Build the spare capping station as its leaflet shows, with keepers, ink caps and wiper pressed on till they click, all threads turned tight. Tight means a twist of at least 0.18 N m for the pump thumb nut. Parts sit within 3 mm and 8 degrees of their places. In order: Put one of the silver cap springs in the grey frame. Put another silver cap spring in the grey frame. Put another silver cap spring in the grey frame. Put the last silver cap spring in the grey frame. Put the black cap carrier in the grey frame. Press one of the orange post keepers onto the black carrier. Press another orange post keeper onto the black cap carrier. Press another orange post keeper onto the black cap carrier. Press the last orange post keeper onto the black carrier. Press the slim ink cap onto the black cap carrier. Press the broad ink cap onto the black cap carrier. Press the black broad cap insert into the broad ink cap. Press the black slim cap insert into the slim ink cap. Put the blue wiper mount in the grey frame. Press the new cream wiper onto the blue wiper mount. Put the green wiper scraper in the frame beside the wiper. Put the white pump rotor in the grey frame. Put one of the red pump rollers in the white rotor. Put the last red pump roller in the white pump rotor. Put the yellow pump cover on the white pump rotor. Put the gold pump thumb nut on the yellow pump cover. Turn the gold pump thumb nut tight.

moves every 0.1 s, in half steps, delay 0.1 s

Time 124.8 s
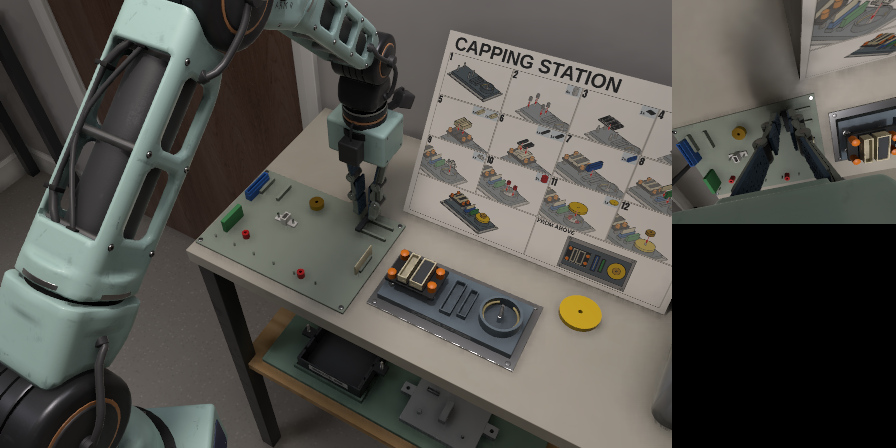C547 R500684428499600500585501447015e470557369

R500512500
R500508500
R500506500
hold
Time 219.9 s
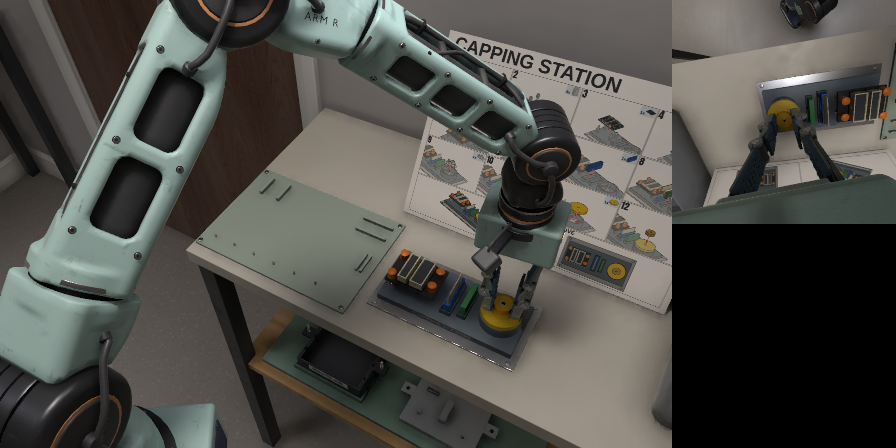C547 R546678375501600501414500550025e473558369

hold
hold
R499498498500498500510
R499498498500498500505
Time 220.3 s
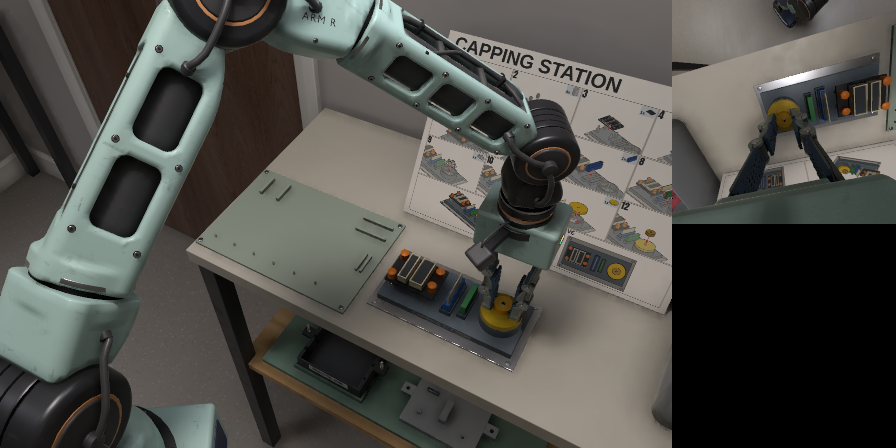C547 R546678375500600500415500552026e473559369

hold
hold
R499502502498492499500
R499502502498456499500
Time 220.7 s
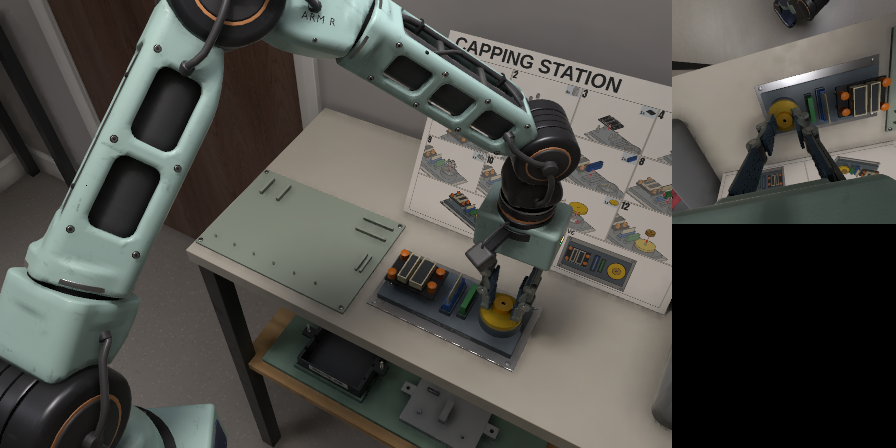C547 R546677375501600500413501550030e473558369

R501502502500418500500
R504500499500400500500
R502498499500398500500
R500500500500396500500
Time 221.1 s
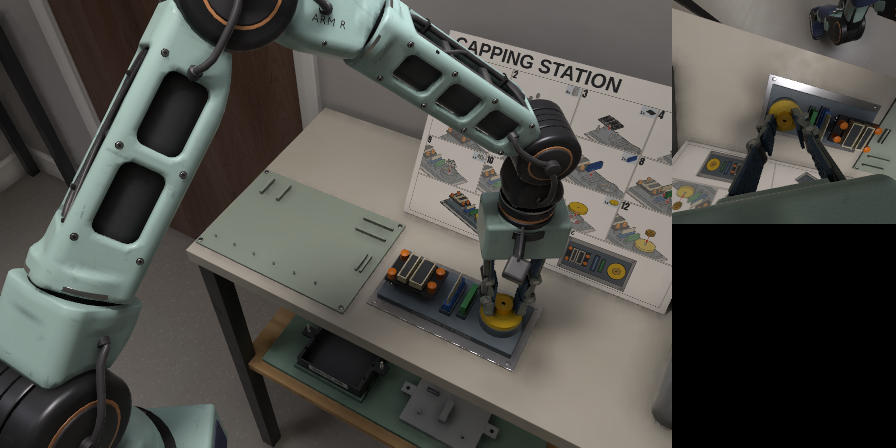C547 R546678375501600500402501482030e476555363

R500500500500398500500
R502500501499396502500
R500498500499398502500
R500500500502398501500
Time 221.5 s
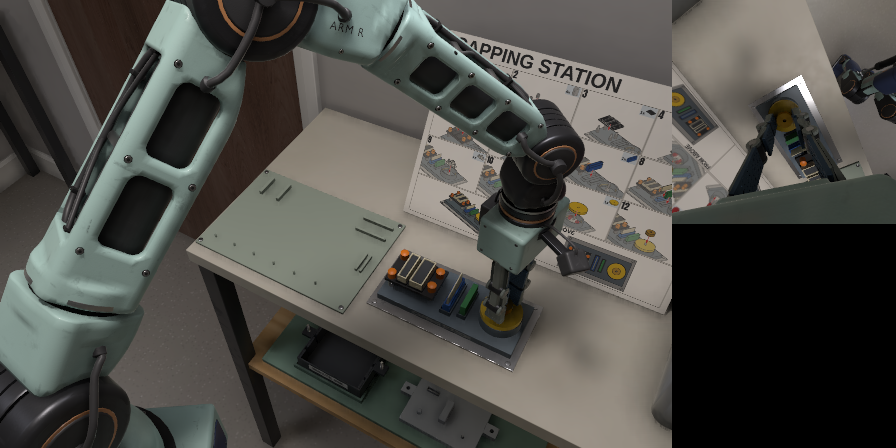C547 R546678375500600500443500418030e480552357

R500500500502400501500
R500500500500398500500
R499500502500396500500
R499500502499398502500
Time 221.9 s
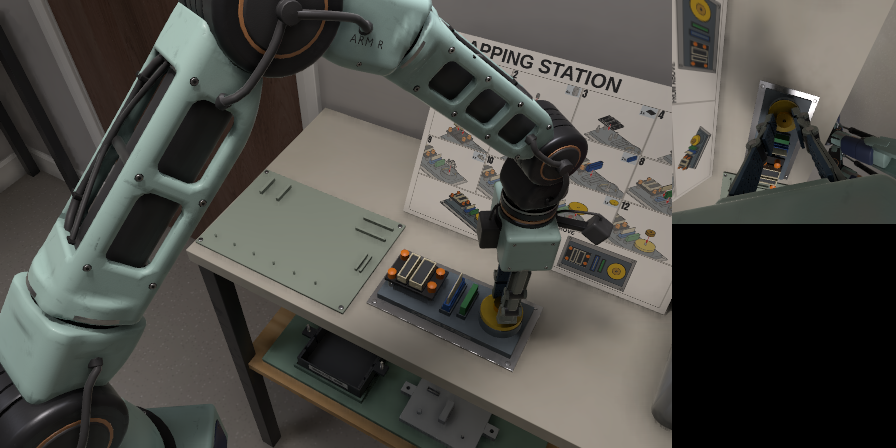C547 R546678376500600501517501401030e484550350

R500500500499398502500
R499500502500398500500
R499500502502398501500
R499500502502396501500
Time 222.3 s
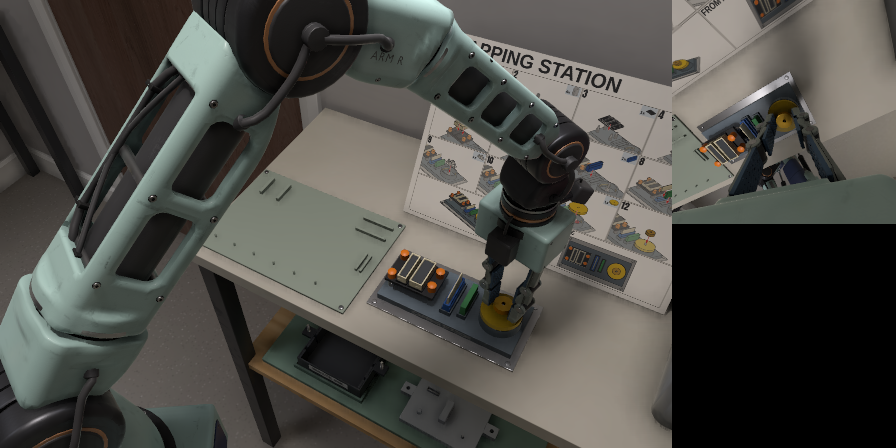C547 R546678376499600500582501442030e488550344

R500500500500396500500
R498500499500396500500
R498500499500398500500e522504467
R500500500500400500500
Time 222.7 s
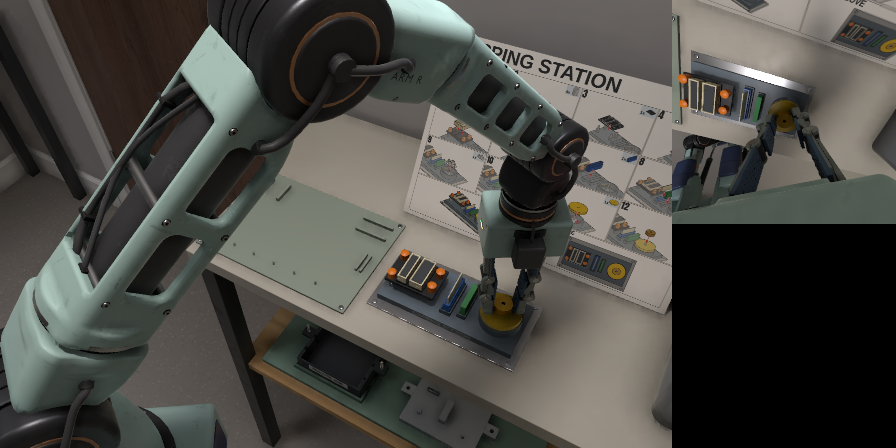C547 R545678376499600500598501518030e492550337

R500500500500400500500
R498500499499398502500
R498500499499398502500
R500500500502398501500
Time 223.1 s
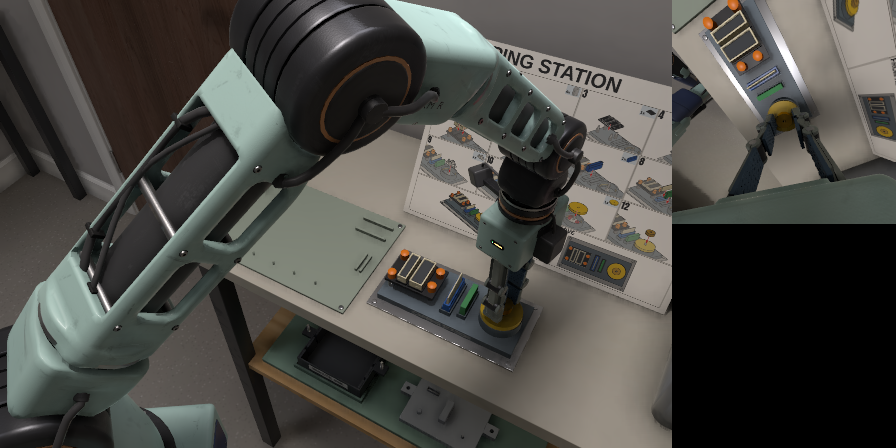C547 R545678376499600499557501582030e496551331

R501502498502398501500
R501500498500396500500
R500500500500402500500
R498500499500442500500
